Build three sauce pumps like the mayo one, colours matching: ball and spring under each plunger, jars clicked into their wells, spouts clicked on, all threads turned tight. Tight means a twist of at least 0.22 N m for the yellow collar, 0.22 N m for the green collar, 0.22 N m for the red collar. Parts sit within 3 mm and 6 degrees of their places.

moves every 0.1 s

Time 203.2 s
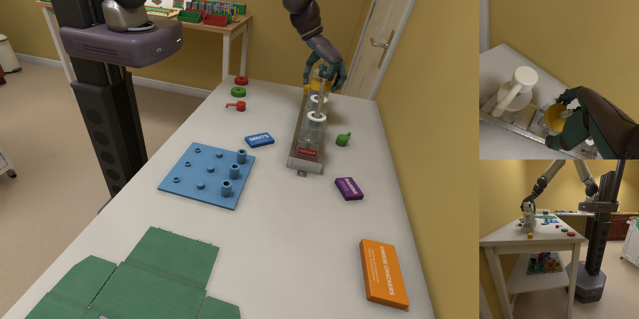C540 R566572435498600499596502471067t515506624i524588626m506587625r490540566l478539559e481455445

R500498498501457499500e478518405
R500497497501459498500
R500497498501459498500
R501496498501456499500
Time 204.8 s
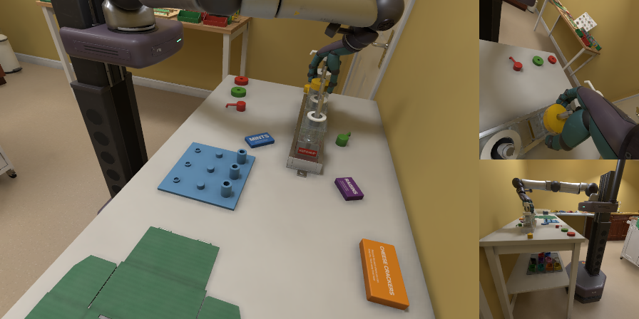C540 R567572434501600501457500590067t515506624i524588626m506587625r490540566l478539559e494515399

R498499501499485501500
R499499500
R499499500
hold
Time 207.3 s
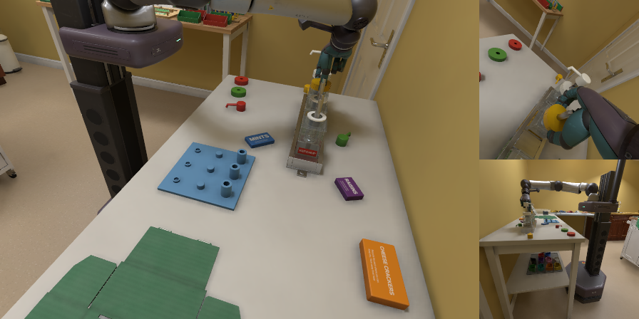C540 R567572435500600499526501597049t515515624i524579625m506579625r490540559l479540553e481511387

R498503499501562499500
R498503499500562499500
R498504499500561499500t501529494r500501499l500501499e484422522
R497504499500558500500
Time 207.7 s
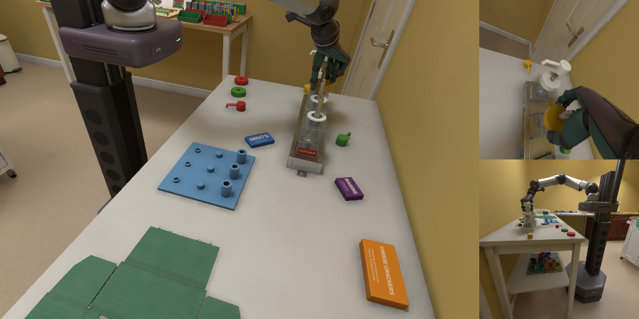C540 R567572435499600499581501559049t516514624i524578625m506579625r490541557l478541552e470493385

R497505500500555500500
R497505499500550500500r499501499
R497504498500546499500e530427610
R497504497500543499500e529447612
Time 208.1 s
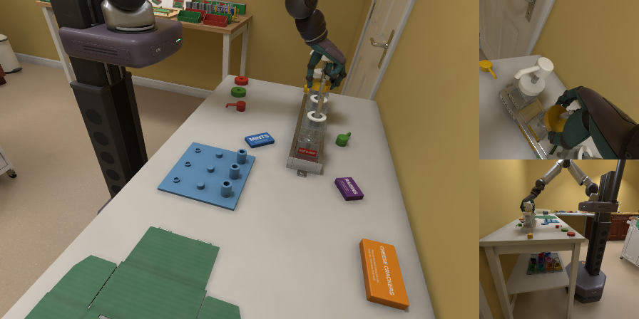C540 R567572435499600500600501508049t513514624i524578625m506579625r490542556l478541551e475464412

R497503497500541500500e527466610
R497503497500539500500
R497502498499539500500e520492588
R497502498499544500500
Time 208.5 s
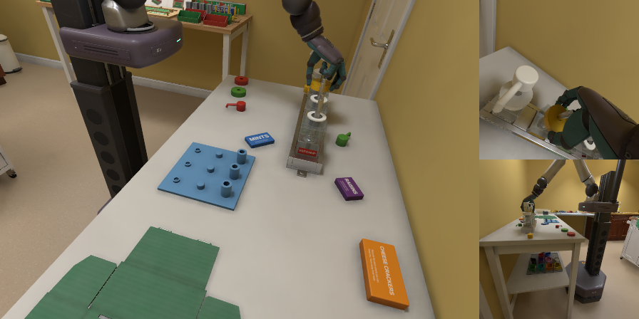C540 R567572435500600501594501465049t514514624i524578625m506579625r489542556l478541551e481455443

R497503498499551500500
R497503498499557500500
R497503499499561500500
R497503499499562501500
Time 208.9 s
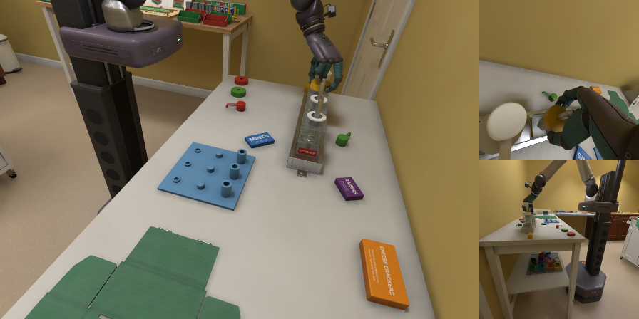C540 R567572435500600501556500417049t514514624i524577625m506578625r489542556l478541551e485458461

R497503500499562501500
R497503500500562501500
R497503501500562501500e532539507
R497503501500561501500t502531493i499486498m500486497r500501499
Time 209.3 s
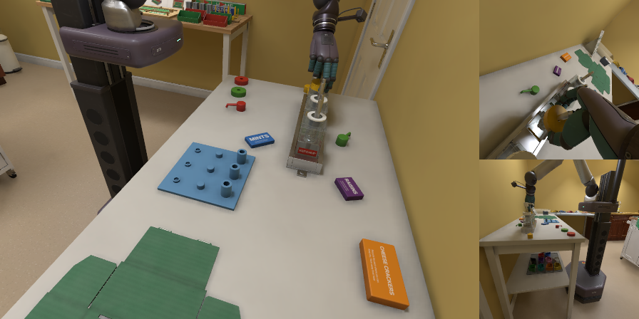C540 R567572434501600501491501400049t514513624i524577625m506578625r489542556l478541551e494467467

R497503501500561501500
R497503501500554501500
R497503501500544501500
R497503501500529501500
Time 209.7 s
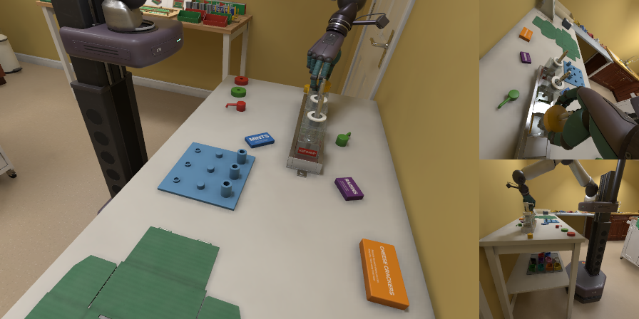C540 R567572434501600500438500422049t513514624i525577625m507578625r490543556l478541551e502480465

hold
hold
hold
hold
Rt503526495i498488498m499487497
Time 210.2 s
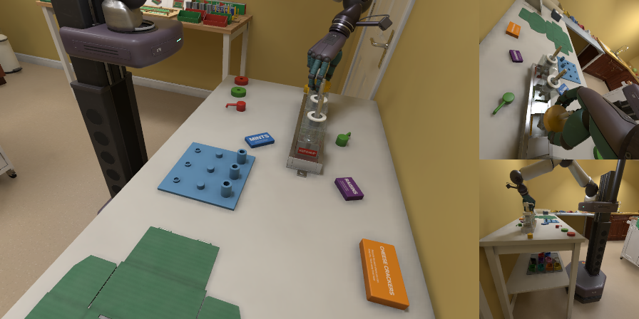C540 R567572434500600500431500427049t513514624i525577625m507579625r490543556l478541551e504483464

R498503500501498500500t501511499i499495499m500495499
R498503500501490500500t500499500i500501500m500501500
R498503500501480500500t500497500i500503500m500503500
R498502500500465500500t499496500i500504500m500505500
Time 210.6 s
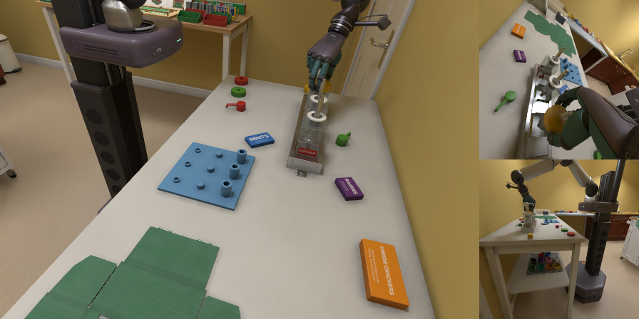C540 R567573434500600501438501422053t514511624i525579625m507580625r490543556l478541551e503481465

R498500500500453500500t500492500i500510500m500509500r500499504l500499502e478466508
R498497500499444500500t501494500i500508500m500506500l501498505
R498497500500440500500t501497500i499505500r500498507l500499504
R498498501500439500500t501500500i499500500
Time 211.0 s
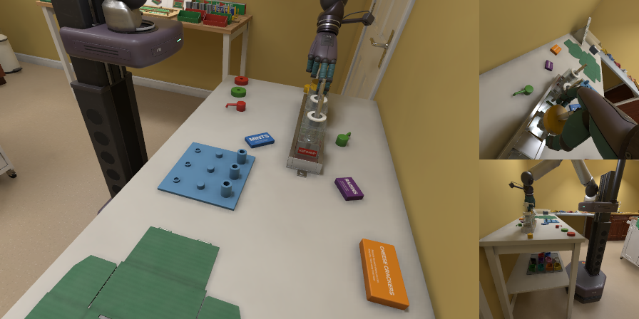C540 R567573434500600500489500401068t514505624i524588625m507588625r490541560l478540555e495469467

R499498501500439500500t501501500r500501503l500500502
R498498501500439500500r500500502e473470485
R498498501500439500500m499500500r500500502
R498498501500439499500l501500502
